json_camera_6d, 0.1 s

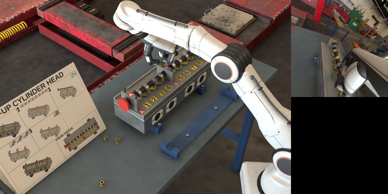R 63 -132 1588, 0 73 69, 98 -14 15, 1, tips 22 51 155, 26 82 157, 9 64 89, -14 61 80, -31 59 72. Base. Camera 1178, 0 -73 -68
{"arm": {"position": [0.063, -0.132, 1.588], "rotation": [-0.209, -0.673, 0.709, 0.978, -0.141, 0.155], "gripper": 0.001, "thumb": [0.022, 0.051, 0.155], "index": [0.026, 0.082, 0.157], "middle": [0.009, 0.064, 0.089], "ring": [-0.014, 0.061, 0.080], "little": [-0.031, 0.059, 0.072]}, "base": [0.000, 0.000, 0.000]}

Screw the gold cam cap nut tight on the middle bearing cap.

{"arm": {"position": [0.060, -0.135, 1.581], "rotation": [-0.213, -0.671, 0.710, 0.977, -0.147, 0.154], "gripper": 0.005, "thumb": [0.021, 0.048, 0.155], "index": [0.025, 0.084, 0.157], "middle": [0.009, 0.064, 0.089], "ring": [-0.015, 0.061, 0.080], "little": [-0.030, 0.059, 0.073]}, "base": [0.000, 0.000, 0.000]}
